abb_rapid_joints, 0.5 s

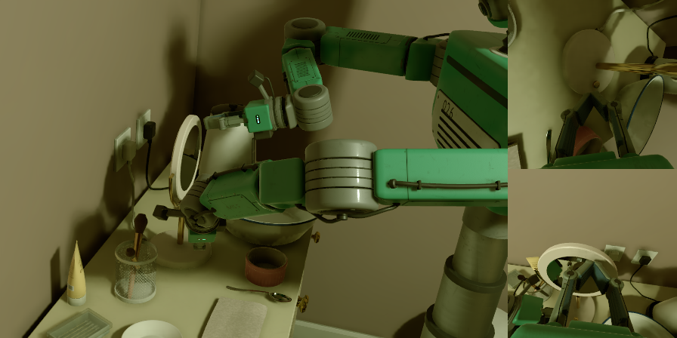R joints 87 36 80 126 10 100 108, 563 -188 310, 93 -19 -30, -23 -97 -10, 0. L joints 87 0 55 62 -35 -29 33, 569 -108 74, 2 -63 -78, 9 -77 63, 0. Torso joints 402. Camera 601 1028 775, -10 -90 -42, -99 6 11
T_ROB_R: MoveAbsJ [87.1,35.9,79.6,126.4,10.2,99.8,107.7], vmax, fine, tool0;
T_ROB_R: g_MoveTo 0.0;
T_ROB_L: MoveAbsJ [87.0,-0.3,55.0,61.6,-34.5,-28.7,33.5], vmax, fine, tool0;
T_ROB_L: g_MoveTo 0.0;
Set_torso [401.5];

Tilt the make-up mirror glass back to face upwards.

T_ROB_R: MoveAbsJ [86.8,30.7,80.8,121.9,12.5,101.1,107.5], vmax, fine, tool0;
T_ROB_R: g_MoveTo 0.4;
T_ROB_L: MoveAbsJ [79.4,-3.0,58.7,52.2,-34.3,-28.4,26.9], vmax, fine, tool0;
